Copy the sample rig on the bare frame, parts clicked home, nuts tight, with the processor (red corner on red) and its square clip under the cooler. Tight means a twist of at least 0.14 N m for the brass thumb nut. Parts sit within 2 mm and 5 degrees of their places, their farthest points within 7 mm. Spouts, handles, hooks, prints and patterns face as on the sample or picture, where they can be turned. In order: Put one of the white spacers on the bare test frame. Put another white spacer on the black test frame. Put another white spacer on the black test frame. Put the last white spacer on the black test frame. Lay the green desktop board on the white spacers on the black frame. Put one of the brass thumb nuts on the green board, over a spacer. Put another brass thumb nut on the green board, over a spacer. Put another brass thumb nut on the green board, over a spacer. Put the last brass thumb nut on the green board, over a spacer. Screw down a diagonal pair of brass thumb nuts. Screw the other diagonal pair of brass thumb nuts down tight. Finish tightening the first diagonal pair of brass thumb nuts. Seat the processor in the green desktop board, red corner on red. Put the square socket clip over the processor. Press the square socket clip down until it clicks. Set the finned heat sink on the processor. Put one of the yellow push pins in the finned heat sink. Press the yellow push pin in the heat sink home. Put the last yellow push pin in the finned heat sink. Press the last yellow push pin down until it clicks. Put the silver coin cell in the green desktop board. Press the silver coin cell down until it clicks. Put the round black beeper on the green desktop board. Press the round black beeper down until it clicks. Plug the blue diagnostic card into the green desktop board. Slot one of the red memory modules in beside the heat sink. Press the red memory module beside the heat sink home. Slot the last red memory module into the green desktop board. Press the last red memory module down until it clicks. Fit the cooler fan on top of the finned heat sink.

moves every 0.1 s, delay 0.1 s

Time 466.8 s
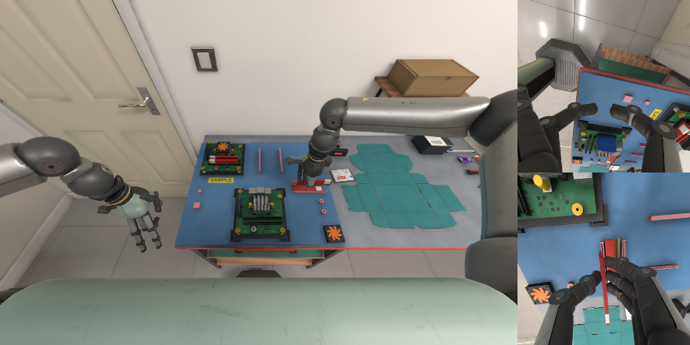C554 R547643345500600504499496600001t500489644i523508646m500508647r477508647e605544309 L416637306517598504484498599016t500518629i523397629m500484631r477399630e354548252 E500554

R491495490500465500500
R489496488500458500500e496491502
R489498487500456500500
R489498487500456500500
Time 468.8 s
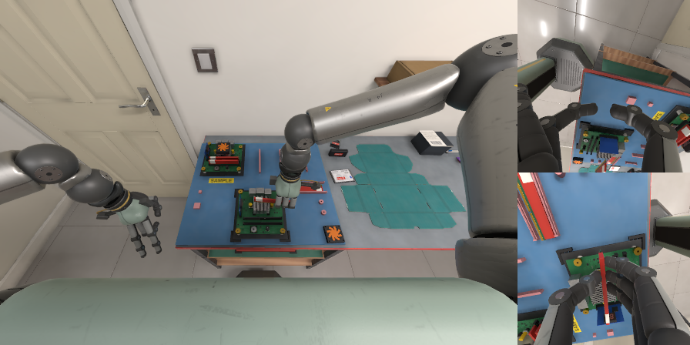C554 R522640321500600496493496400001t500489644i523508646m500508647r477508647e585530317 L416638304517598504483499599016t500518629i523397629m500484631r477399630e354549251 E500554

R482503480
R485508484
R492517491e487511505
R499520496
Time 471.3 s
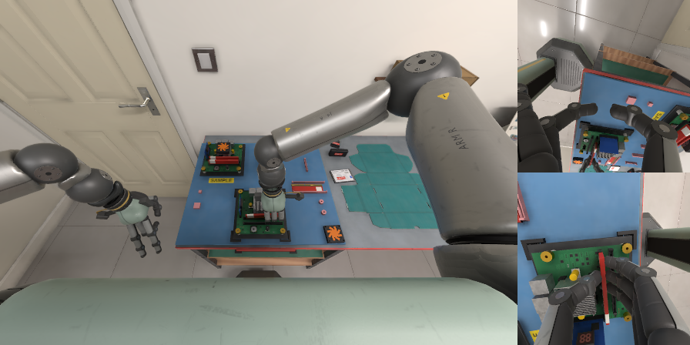C554 R514650313511599491499491400001t500489644i523508646m500508647r477508647e566537322 L416638304517598504483499599016t500518629i523397629m500484631r477399630e354549251 E500554

R498500499
R499501500
R499501500
R499502499500500501500
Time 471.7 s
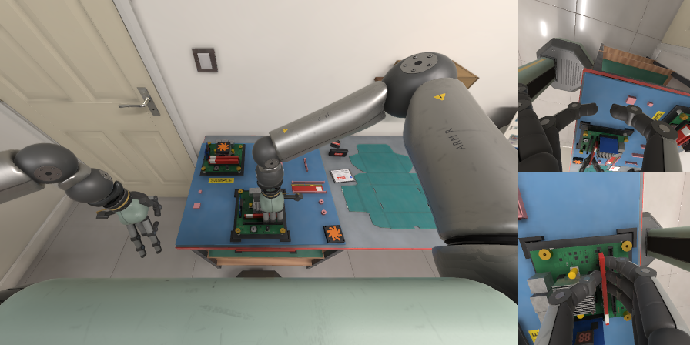C554 R513651313511599491499491400001t500489644i523509646m500508647r477508647e565538322 L416638304517598504483499599016t500518629i523397629m500484631r477399630e354549251 E500554

R501502499500500503500
R502503499500500504500
Rt500519491i500489495
R501501499
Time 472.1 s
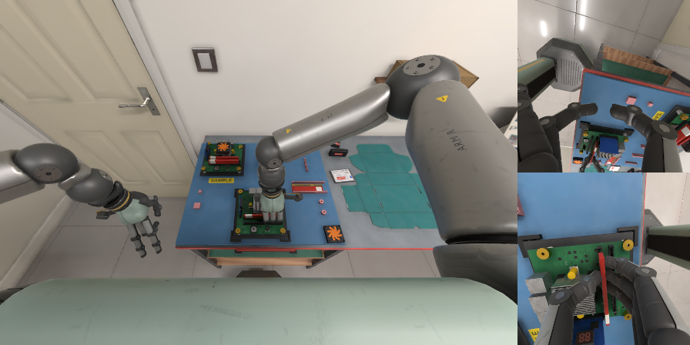C554 R513652314508599490499491400001t500490644i523509646m500508647r477508647e568539322 L416638304517598504483499599016t500518629i523397629m500484631r477399630e354549251 E500554

L500499499
hold
hold
hold
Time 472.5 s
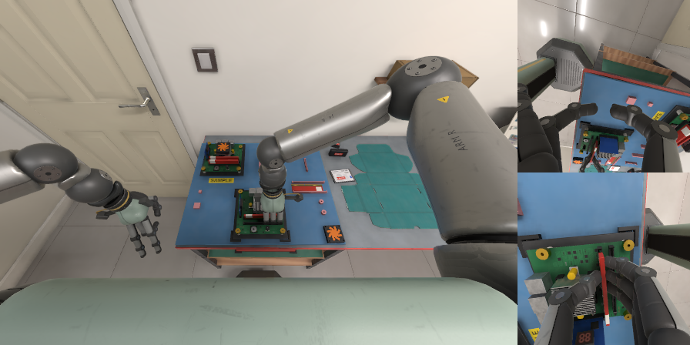C554 R513652314507599491499491400001t500489644i523508646m500508647r477508646e568539322 L416638304517598504483499599016t500518629i523397629m500484631r477399630e354549251 E500554

Rt500510496i500494498m500494498r500494498
Rt500500499i500499500m500499500r500499500
Rt500499500i500501500m500501500r500501500
hold
Rt500500499i500501500m500501500r500501500
Rt500499500i500501500m500501500r500501500
Rt500497500i500504500m500504500r500504500
Rt500496500
R501500499t500497500
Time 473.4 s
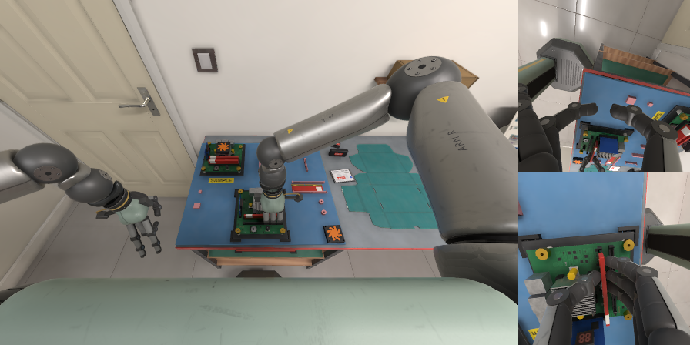C554 R513652314507599490499490400007t500487644i523511647m500511647r477511647e568539322 L416638304517598504483499599016t500518629i523397629m500484631r477399630e354549251 E500554

Rt500499500r500502500
R501498499
R501494499
R501490499
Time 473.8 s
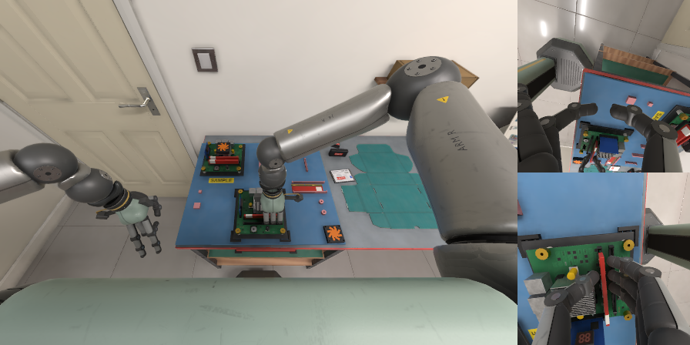C554 R513652313507599490499490400012t500484645i523514647m500514647r477514647e568539322 L416638304517598504483499599016t500518629i523397629m500484631r477399630e354549251 E500554

R501488499
R501490499
R501495499
hold
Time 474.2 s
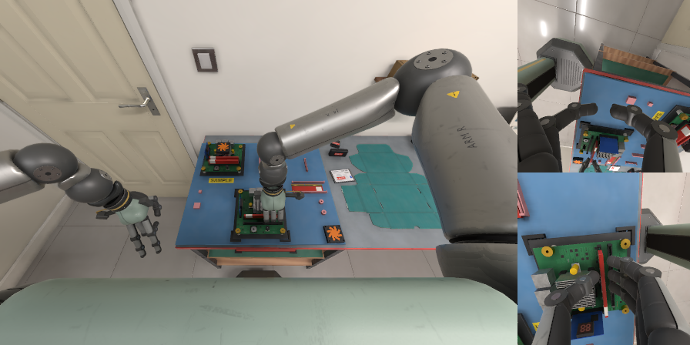C554 R513648313507599491499491400012t500484645i523514647m500514647r477514647e569536322 L416638304517598504483499599016t500518629i523397629m500484631r477399630e354549251 E500554

hold
hold
R501499499
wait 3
R500499499500495499500t500503501i500497500m500497500r500497500
R498499499501487498500t500503499i500498499m500497499r500497499
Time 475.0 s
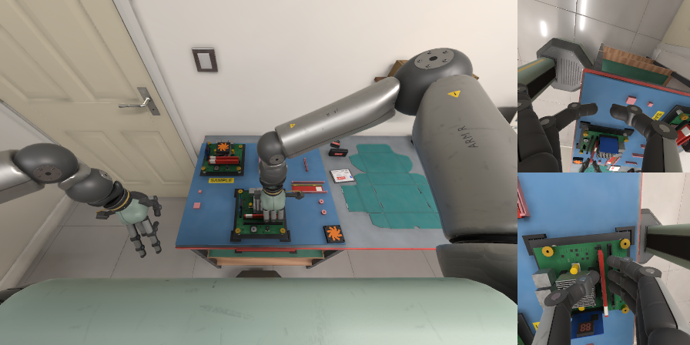C554 R513648314507599490499490400012t500484645i523514647m500514647r477514647e569536322 L416638304517598504483499599016t500518629i523397629m500484631r477399630e354549251 E500554

R495499498502475497500t500513495i500492497m500492497r500492497e475491501
R492499498502465496500t500502500i500499500m500499500r500499500e464487499
R490499497503457495500t500507497i500496499m500496499r500496499
R491499497505453495500t500496502i500502501m500502501r500502501
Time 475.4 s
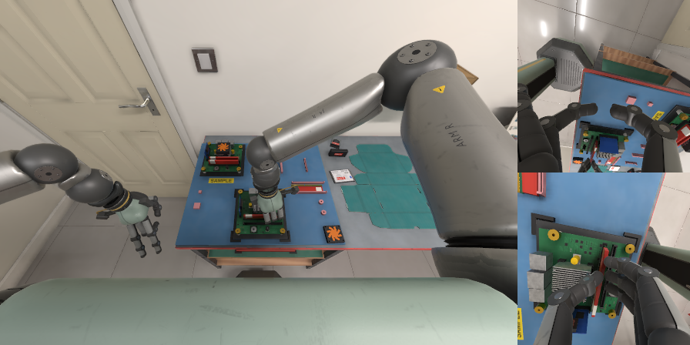C554 R511648313514599496533491406000t500491643i523509645m500509645r477509645e559533322 L416638304517598504483499599016t500518629i523397629m500484631r477399630e354549251 E500554

R492499497506452496500
R492499497506453496500i500502501r500502501
R493499497506455497500e476488493
R493499497506459499500e484488494
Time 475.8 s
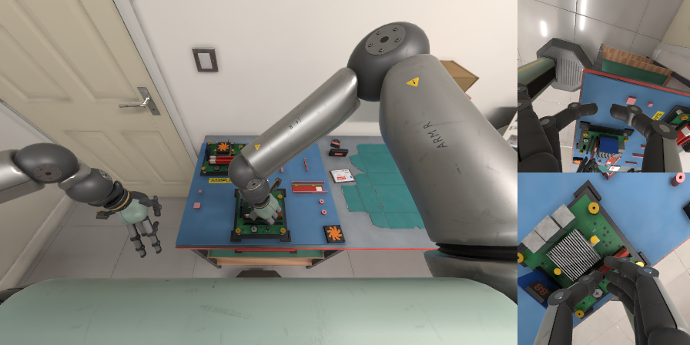C554 R507647313518597515585492449004t500489644i523510646m500510646r477510646e545528320 L416638304517598504483499599016t500518629i523397629m500484631r477399630e354549251 E500554

R495499497505469500500
R497500498504477500500
R499504499502488501500
R500507500501496501500
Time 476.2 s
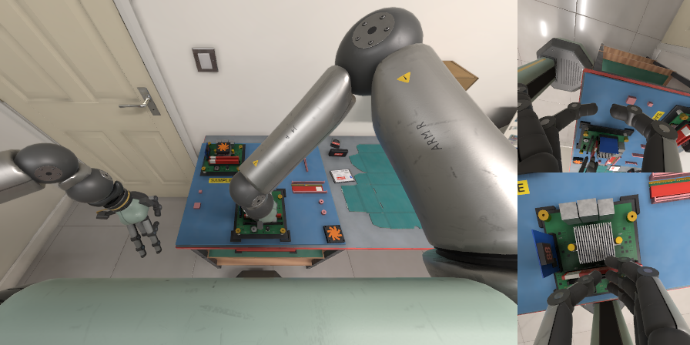C554 R504647313508595529600493495005t500488644i523511646m500510646r477511647e540524318 L416638304517598504483499599016t500518629i523397629m500484631r477399630e354549251 E500554

R501508501
R502509501t500499501e505513505
R502511500m500501501e508519507
R502514501t500498502e505521506
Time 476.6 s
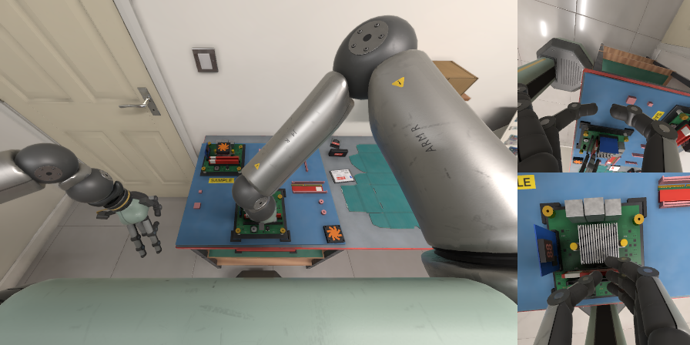C554 R504650314506595530600494499004t500489644i523511646m500511646r477511647e540527319 L416638304517598504483499599016t500518629i523397629m500484631r477399630e354549251 E500554

R503515502t500495503
R503517502
R504518501t500493504m500499501
Rt500494503m500501501
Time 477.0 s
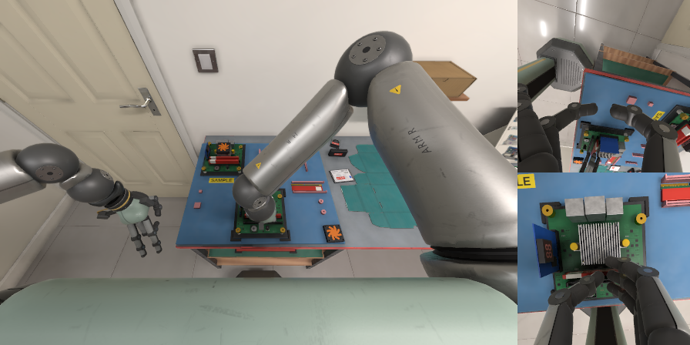C554 R503651315506595531600494500003t500492642i523511646m500513646r477511647e542531321 L416638305517598504483499599016t500518629i523397629m500484631r477399630e354549253 E500554

R504517501t500499501i500498499m500498500r500497499
Rt500504499i500495498m500496499r500495498
Rt500506499i500494498m500494500r500494498
R505511499t500502500i500498499m500496500r500499499
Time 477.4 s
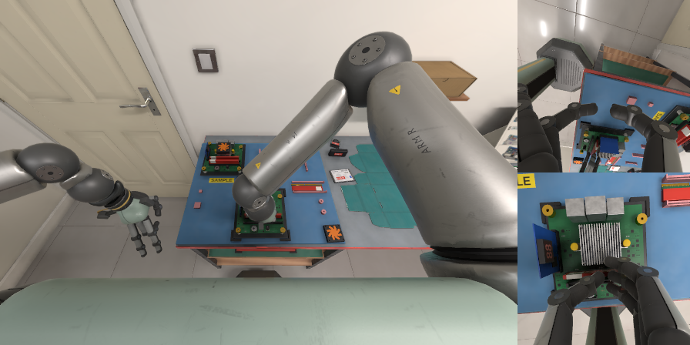C554 R503651315506595531600494500004t500493641i523509646m500514645r477509646e542531321 L416638305517598504483499599016t500518629i523397629m500484631r477399630e354549253 E500554

R505504498t500494503i500505501m500499502r500505501
R503497498t500488505i500510502m500504503r500510502
R502491498t500487505m500505503
R501484498t500486504m500506502r500506501
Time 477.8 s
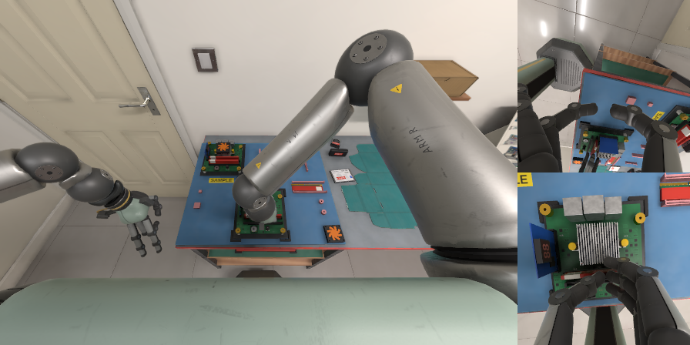C554 R504650314507595530600493499002t500492642i523511646m500512645r477511646e542530320 L416638304517598504483499599016t500518629i523397629m500484631r477399630e354549251 E500554

R500481497t500494501m500502500
R501487498t500498500
hold
hold
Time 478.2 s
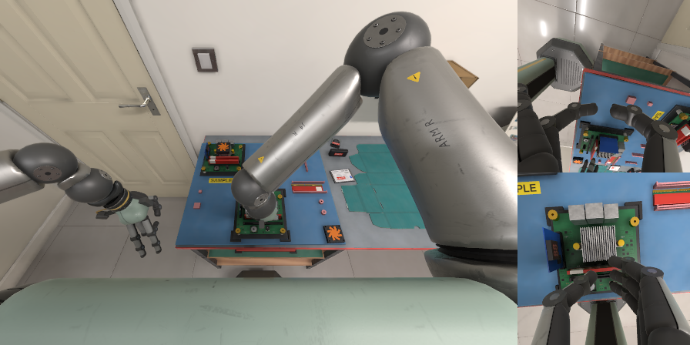C554 R504644313506595530600494499018t500481645i523516647m500517647r477516647e544525319 L416637304517598504483499599016t500518629i523397629m500484631r477399630e354549251 E500554

hold
hold
hold
hold
hold
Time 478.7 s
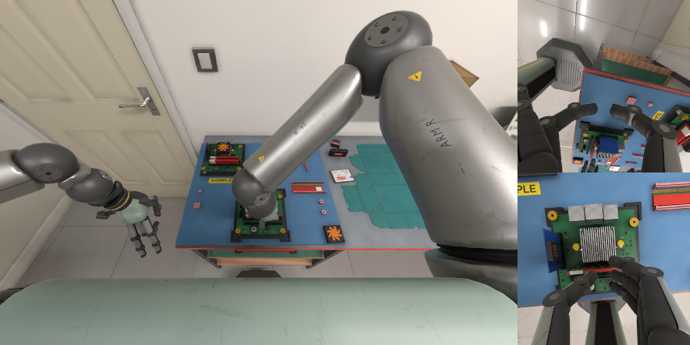C554 R504644313507595530600493499018t500481645i523516647m500516647r477516647e544525319 L416638304517598504483499599016t500518629i523397629m500484631r477399630e354549251 E500554

R501500499
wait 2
R501495500t500502500i500498500m500498500r500498500
R503490501499503500500t500506500i500495500m500495500r500495500
R507492506497516501500r500495500
R510496511494529502500t500503500i500499500m500498500r500498500
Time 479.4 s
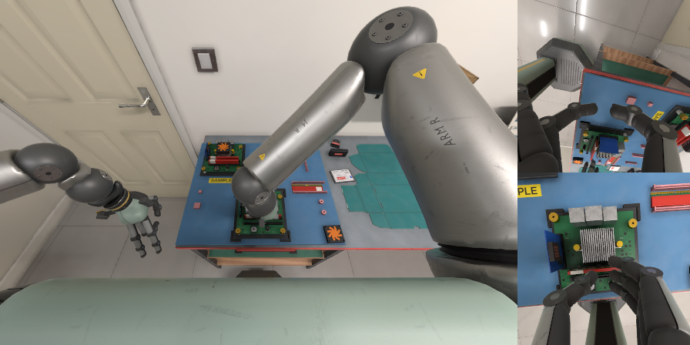C554 R504642314507595529600493497015t500483645i523515647m500515647r477515647e545524319 L416638304517598504483499599016t500518629i523397629m500484631r477399630e354549251 E500554

R512499515492537503500t500508497i500496499m500496499r500495499
R514499517492542503500t500502500i500499500m500499500r500498500
R515499517493544505500t500506498i500496499m500497499r500496499e530508503
R515499516494543506500t500511495i500493498m500494498r500494498
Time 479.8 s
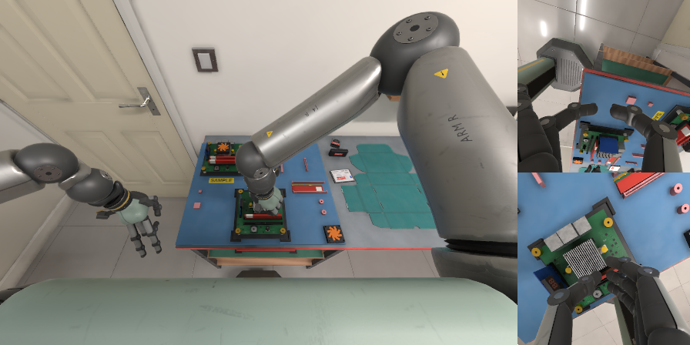C554 R509642319515598514586494449004t500489644i523511646m500511646r477510646e555526320 L416638304517598504483499599016t500518629i523397629m500484631r477399630e354549251 E500554

R515499516495543507500t500499501i500500501m500500501r500501500
R516499516496543508500i500502501m500501501
R516499516497543509500
R516499516499542509500
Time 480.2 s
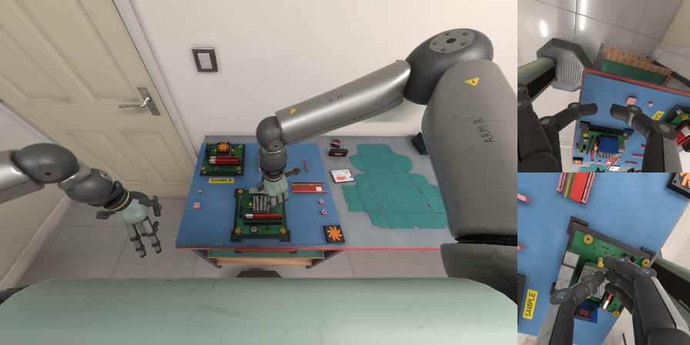C554 R515641326508600498537495407001t500491644i523509646m500510647r477509646e572531320 L416638304517598504483499599016t500518629i523397629m500484631r477399630e354549251 E500554

R515500515501542509500e540511491
R516499515502543509500
R515499513503542508500t500499500
R515500513504543508500
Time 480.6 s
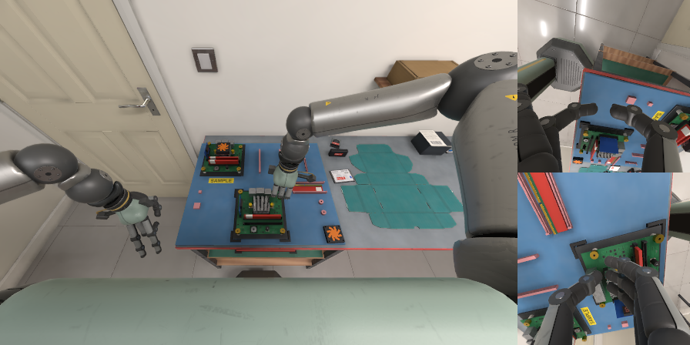C554 R521642333492600499475497403004t500489645i523510647m500510647r477511646e590536316 L416638304517598504483499599016t500518629i523397629m500484631r477399630e354549250 E500554

R515500514505543507500e526510488
R515499514507544506500e520507490
R515499513507543504500e512507494
R514500513508543504500e504505498
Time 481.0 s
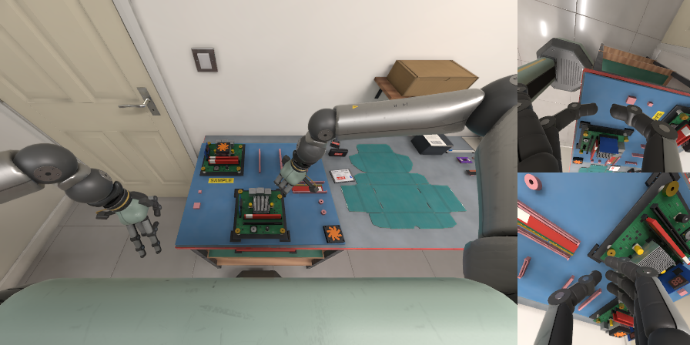C554 R527642340486598515422498438005t500488645i523511647m500510647r477511646e601541311 L416638304517598504483499599016t500518629i523397629m500484631r477399630e353549250 E500554

R513500514509544502500
R512500514509543501500
R512501514509544499500
R512504513508542498500e461494518
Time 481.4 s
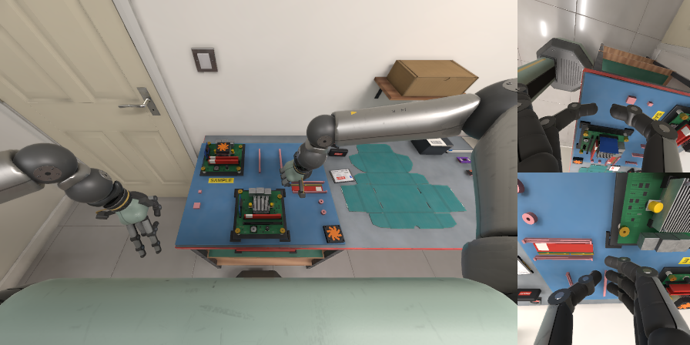C554 R533642347498594533400499497005t500488645i523511647m500510647r477511646e600543312 L416638304517598504483499599016t500518629i523397629m500484631r477399630e353549251 E500554

R511511512507534498500e461494516
R510518512505526498500e468502512
R507525506502514499500e479511508
R504528502
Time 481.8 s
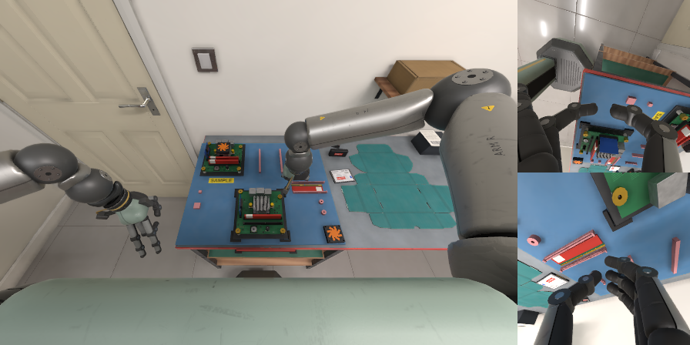C554 R539646353519590538412499547005t500488645i523511647m500510647r477511646e586542319 L416638304517598504483499599016t500518629i523397629m500484631r477399630e354549251 E500554

R502522499
R501513498
R500505498
hold
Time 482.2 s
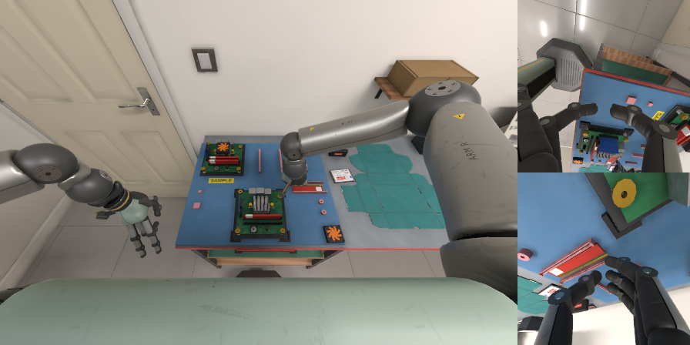C554 R539656353521590538414500550005t500488645i523511647m500510647r477511646e582548320 L416638304517598504483499599016t500518629i523397629m500484631r477399630e354549250 E500554

hold
hold
hold
R501504500
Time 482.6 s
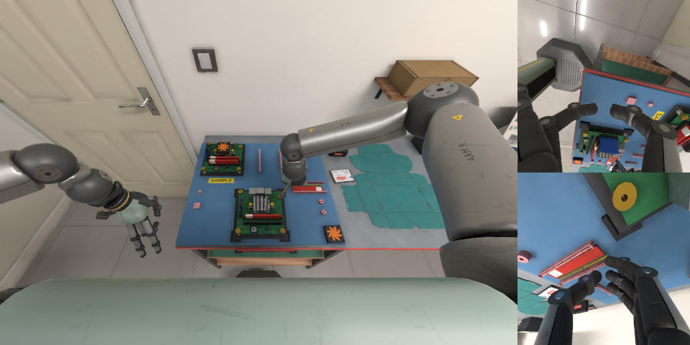C554 R539656353521590538413499550005t500488645i523511647m500510647r477511646e582548320 L416638304517598504483499599016t500518629i523397629m500484631r477399630e354549251 E500554

R501509501499501500500
R502512500
R501513500499500500500
R501512499
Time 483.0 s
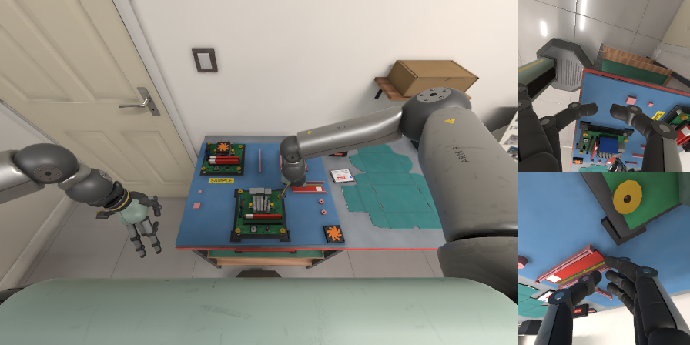C554 R539660354522591536414500551005t500488645i523511647m500510647r477511646e582550320 L416638304517598504483499599016t500518629i523397629m500484631r477399630e354549251 E500554

R501508499
R501504499
hold
hold
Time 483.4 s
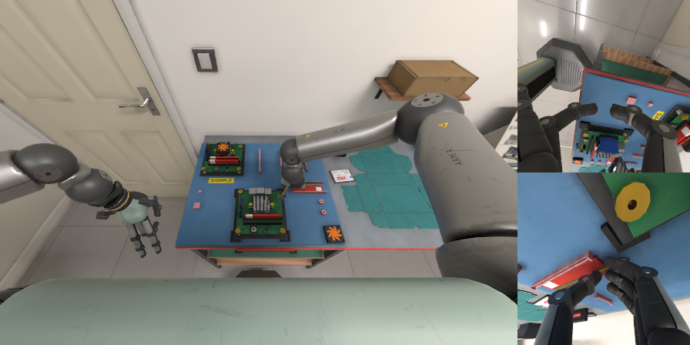C554 R539663354522591536414500551004t500488645i523510646m500510646r477511646e581553320 L416638304517598504483499599016t500518629i523397629m500484631r477399630e354549251 E500554

R505501499m500501500
R509501499
R513501499
R515501499e508496498
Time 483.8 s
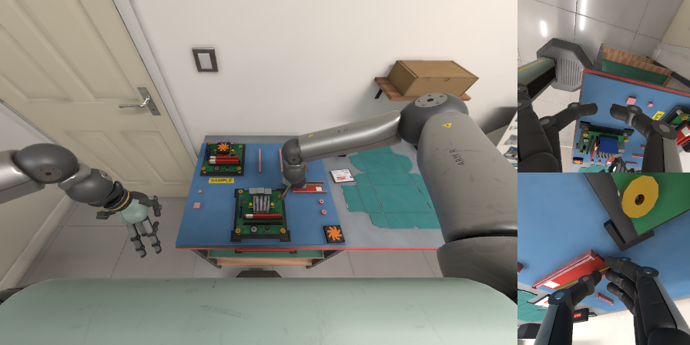C554 R541663354521591536414500551005t500488645i523511647m500510646r477511646e583553320 L416638304517598504483499599016t500518629i523397629m500484631r477399630e354549251 E500554

R515501498
R515501498500500499500
R515501499i500498500
R516502499
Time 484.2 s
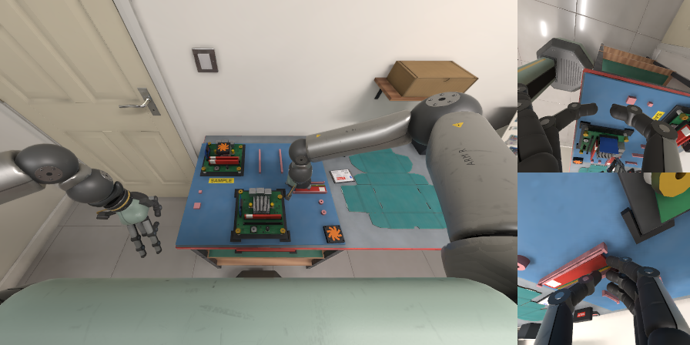C554 R546663354521591536414500551005t500488645i523513647m500511647r477511646e587552319 L416638304517598504483499599016t500518629i523397629m500484631r477399630e354549251 E500554

R516502499i500497499
R516502499
R514502499i500496499
R511501499
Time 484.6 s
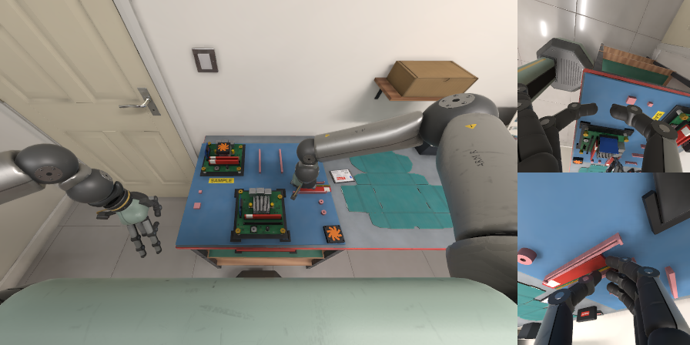C554 R551664354521591536414500551005t500488645i523512646m500511647r477511646e592551317 L416638304517598504483499599016t500518629i523397629m500484631r477399630e354549251 E500554

R507501498
Ri500497500
hold
Ri500497500
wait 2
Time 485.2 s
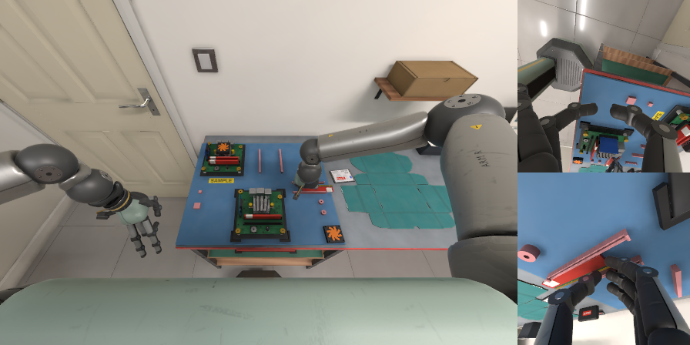C554 R553663354521591536414500551005t500488645i523511647m500511647r477511646e593551316 L416638304517598504483499599016t500518629i523397629m500484631r477399630e354549251 E500554

hold
R503501499
R503496499
R503489498
R501482499i500500499
R501479499i500502500
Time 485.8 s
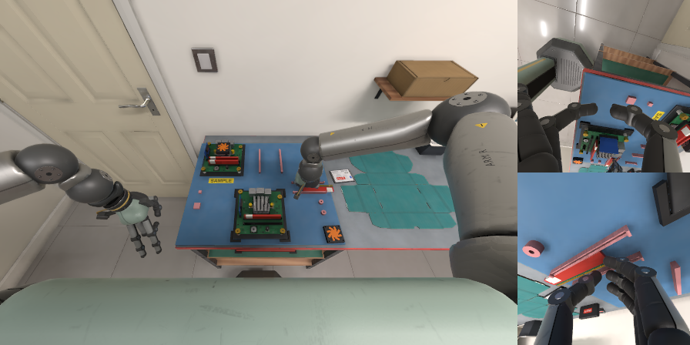C554 R553661353522591536414501551005t500488645i523508647m500511647r477511646e594550315 L416638304517598504483499599016t500518629i523397629m500484631r477399630e354549251 E500554

R501486499
R501494499e497495502
hold
hold
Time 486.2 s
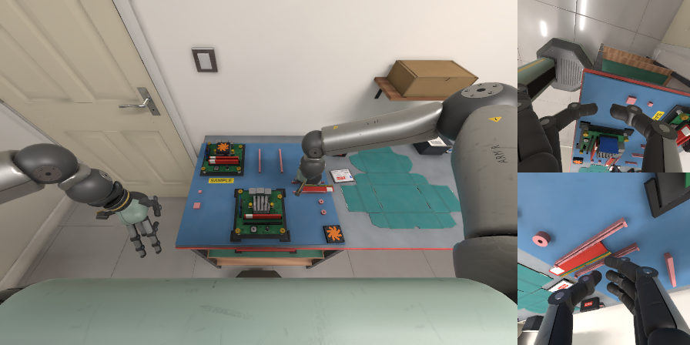C554 R553655354522591536414501551005t500488645i523510646m500511647r477511646e595546315 L416638304517598504483499599016t500518629i523397629m500484631r477399630e354549251 E500554

hold
hold
R501484499
R501468499
R501461499
